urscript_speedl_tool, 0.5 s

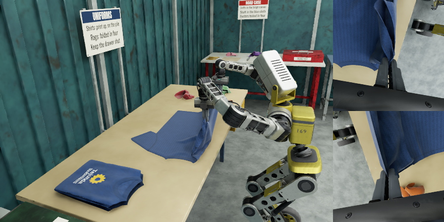R 348 609 1805, 0 100 0, -92 0 40, 4. L 187 604 1357, 3 100 -1, 92 -3 -40, 4. Base. Camera 1620, -2 37 93, 100 5 0

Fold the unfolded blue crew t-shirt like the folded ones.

speedl(in_tool([0.000, -0.080, 0.062, -0.01, 0.00, 0.00]), a=5) # right
rq_move(255) # right
speedl(in_tool([0.000, 0.088, 0.023, -0.14, 0.01, 0.00]), a=5) # left
rq_move(249) # left
set_base([0.000, 0.000, 0.000])
